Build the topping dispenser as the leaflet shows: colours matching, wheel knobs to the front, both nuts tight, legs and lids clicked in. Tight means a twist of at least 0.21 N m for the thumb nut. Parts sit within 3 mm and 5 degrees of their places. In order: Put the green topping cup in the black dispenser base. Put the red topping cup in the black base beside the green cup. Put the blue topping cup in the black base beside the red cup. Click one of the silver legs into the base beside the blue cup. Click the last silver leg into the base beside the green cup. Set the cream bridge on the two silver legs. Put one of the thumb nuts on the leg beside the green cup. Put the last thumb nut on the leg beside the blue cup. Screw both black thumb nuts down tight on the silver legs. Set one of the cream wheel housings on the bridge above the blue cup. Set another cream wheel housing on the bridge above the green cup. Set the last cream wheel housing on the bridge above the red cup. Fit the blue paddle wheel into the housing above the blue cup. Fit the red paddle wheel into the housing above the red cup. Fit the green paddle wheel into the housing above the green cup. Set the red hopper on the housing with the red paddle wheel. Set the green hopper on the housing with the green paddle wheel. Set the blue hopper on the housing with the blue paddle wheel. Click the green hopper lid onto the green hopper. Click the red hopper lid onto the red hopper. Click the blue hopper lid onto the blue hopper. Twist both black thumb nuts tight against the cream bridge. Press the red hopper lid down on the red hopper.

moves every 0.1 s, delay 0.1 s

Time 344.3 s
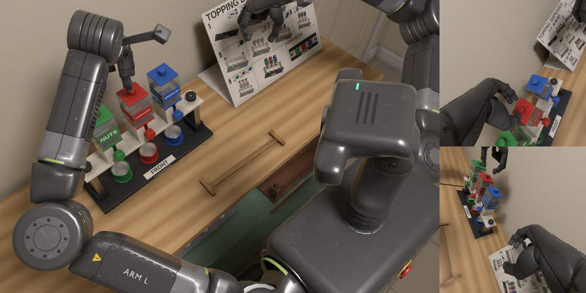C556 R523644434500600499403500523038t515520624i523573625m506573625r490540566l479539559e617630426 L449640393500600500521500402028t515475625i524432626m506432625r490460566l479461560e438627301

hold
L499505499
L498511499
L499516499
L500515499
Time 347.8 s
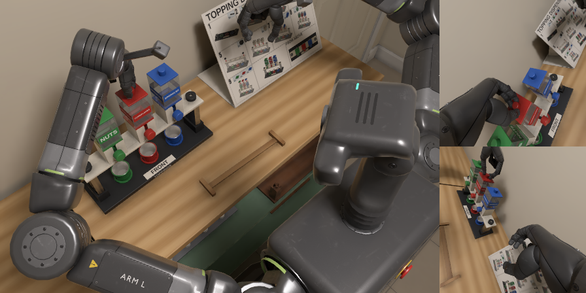C556 R523644434500600499403500523038t515520624i523573625m506573625r490540566l479539559e617630426 L448648393500600500521500402010t515465624i525438626m507443625r491460558l479459552e436632299

Lt500502500i500498500m500497500
Lt500506499i500495499m500493500r500500501l500500501
Lt500509500i499493500m500491501r500500502l501501504
Li499495500r499499505
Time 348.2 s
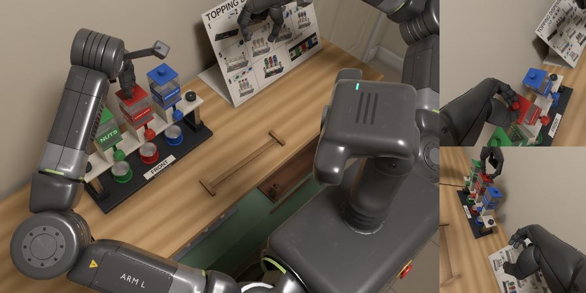C556 R523644434500600499403500523038t515520624i523573625m506573625r490540566l479539559e617630426 L448648393500600500521500402019t515469624i525434625m507437625r491460559l478460554e436632299

Li499498500r500500505l500501504
Lr500499503l500500503
Lr500500502
Lr500500502
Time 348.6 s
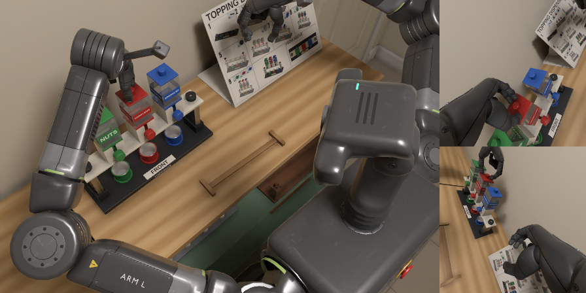C556 R523644434500600499403500523038t515520624i523573625m506573625r490540566l479539559e617630426 L448648393500600500521500402030t515476624i524431625m507431626r490460565l479461559e436632299

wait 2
L501491499
L500482497
L496476492500501500500
L490477483
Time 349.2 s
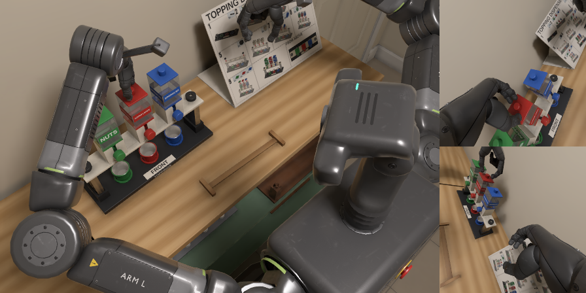C556 R523644434500600499403500523038t515520624i523573625m506573625r490540566l479539559e617630426 L447644393500600500521500402030t515476624i524431625m507431626r490460566l479461559e437629300

L482482470500502500500e496495478
L476489459500502500500e492502465
L471495452500502500500e491506459
L470498449500502500500
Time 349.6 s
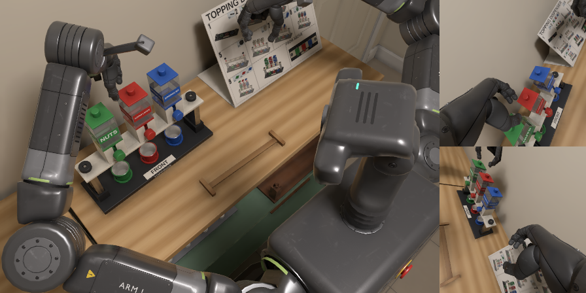C556 R523644434500600499403500523038t515520624i523573625m506573625r490540566l479539559e617630426 L442638384500600500519500402030t515476624i524431625m507431626r490460566l479461559e436629293

L470501450
L471502450500502500500
L470504451
L471504451500502500500
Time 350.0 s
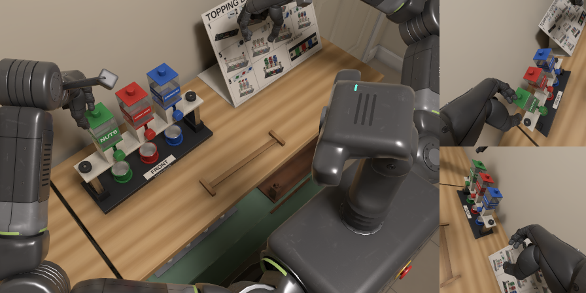C556 R523644434500600499403500523038t515520624i523573625m506573625r490540566l479539559e616630426 L430639365500600500517500401030t515476624i524431625m507431626r490460566l479461559e433634277

L471505451
L472505451500502500500e504510463
L473505455499502500500
L477506460499502500500
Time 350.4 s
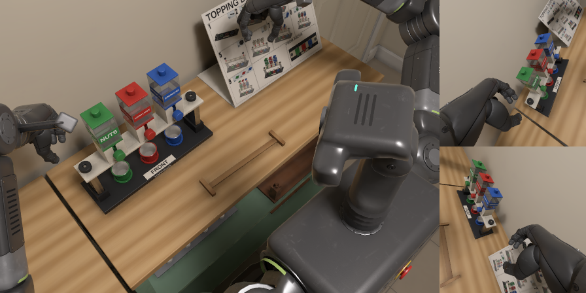C556 R522644434500600499403500523038t515520624i523573625m506573625r490540566l479539559e616630426 L418641345500600500515500401030t515476624i524431625m507431626r490460566l479461559e434640259

L483506470
L488505479500501500500
L494502489
hold
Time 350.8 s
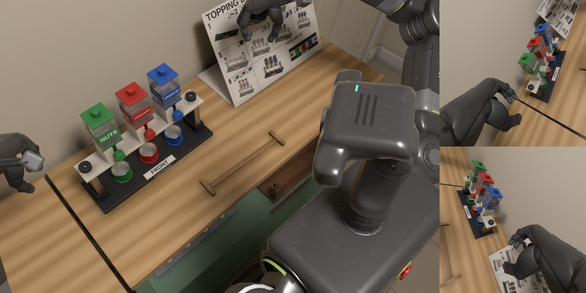C556 R522644434500600499403500523038t515520624i523573625m506573625r490540566l479539559e616630426 L412643334500600500513500401030t515476624i524431625m507431626r490460566l479461559e435642254

hold
hold
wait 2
L502499501
hold
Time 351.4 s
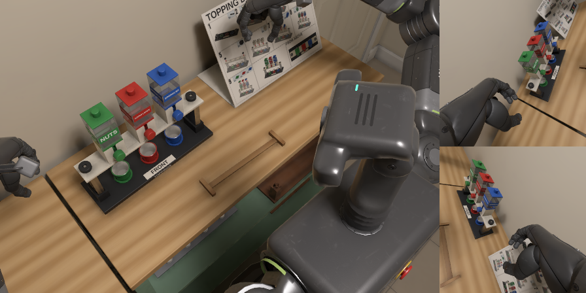C556 R522644434500600499403500523038t515520624i523573625m506573625r490540566l479539559e616630426 L411644333500600500513500401030t515476624i524431625m507431626r490460566l479461559e435642253

hold
L502498500
hold
hold
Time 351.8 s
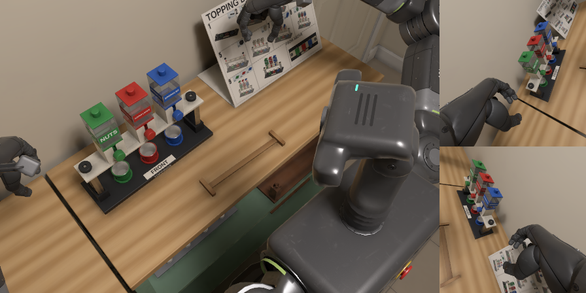C556 R522644434500600499403500523038t515520624i523573625m506573625r490540566l479539559e616630426 L411644334500600500513500401030t515476624i524431625m507431626r490460566l479461559e435642253

hold
hold
hold
hold
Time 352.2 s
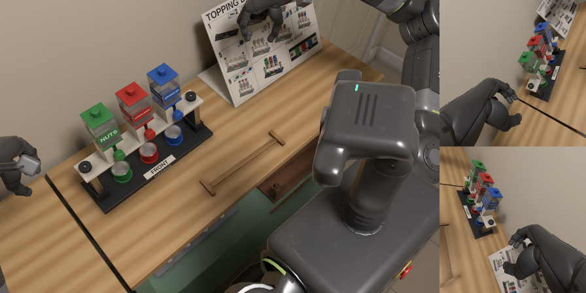C556 R522644434500600499403500523038t515520624i523573625m506573625r490540566l479539559e616630426 L411644334500600500513500401030t515476624i524431625m507431626r490460566l479461559e435642254

hold
hold
hold
hold
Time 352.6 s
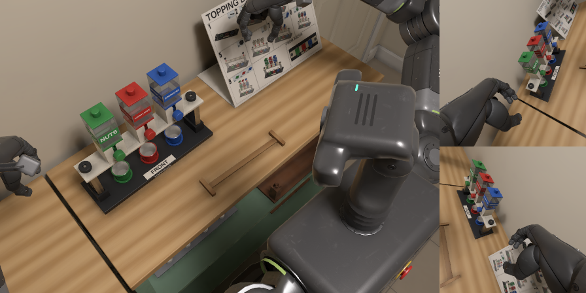C556 R522644434500600499403500523038t515520624i523573625m506573625r490540566l479539559e616630426 L411644334500600500513500401030t515476624i524431625m507431626r490460566l479461559e435642254

done
